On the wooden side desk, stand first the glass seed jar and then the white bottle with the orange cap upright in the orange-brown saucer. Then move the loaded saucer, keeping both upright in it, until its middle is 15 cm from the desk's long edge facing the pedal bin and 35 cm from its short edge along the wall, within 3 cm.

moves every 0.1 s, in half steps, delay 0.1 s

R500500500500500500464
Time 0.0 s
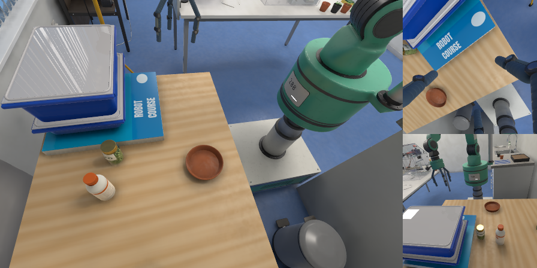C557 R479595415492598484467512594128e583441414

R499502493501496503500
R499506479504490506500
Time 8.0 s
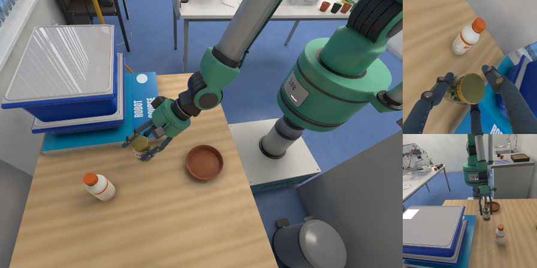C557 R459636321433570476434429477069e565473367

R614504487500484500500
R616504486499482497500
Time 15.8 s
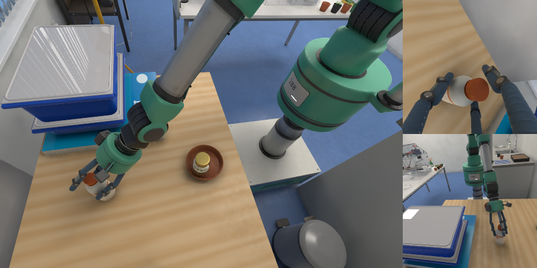C557 R425644290437570467438429468066e544494354

R500496500500500500490
R500484500
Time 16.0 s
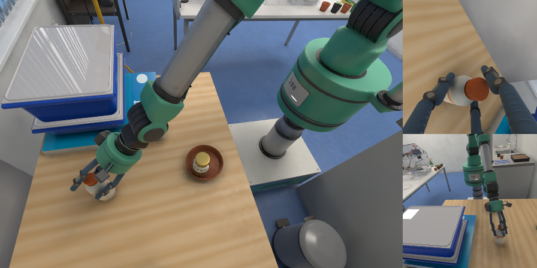C557 R425644291437570467438429468065e544494354

R500468500
R500448500
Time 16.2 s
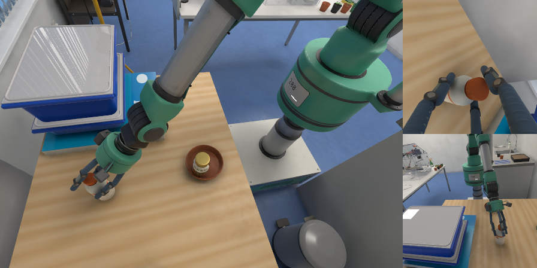C557 R425642290437570467438429468063e545493354

R502438501
R500436500
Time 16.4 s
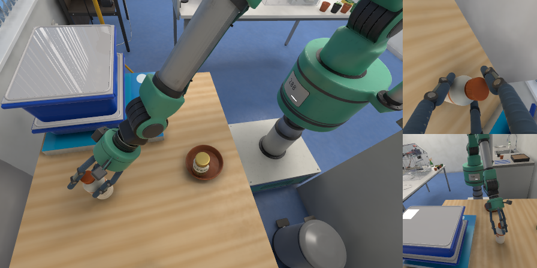C557 R425638291437570466438429468063e546490355

R500450500
R500474500
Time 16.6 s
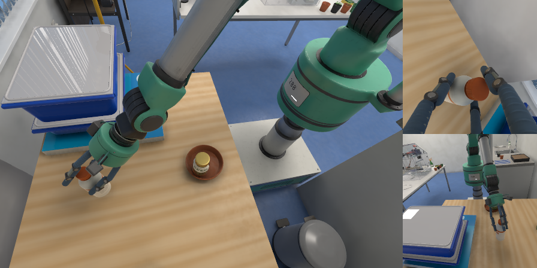C557 R425630291437570466438429468063e548485356

hold
hold
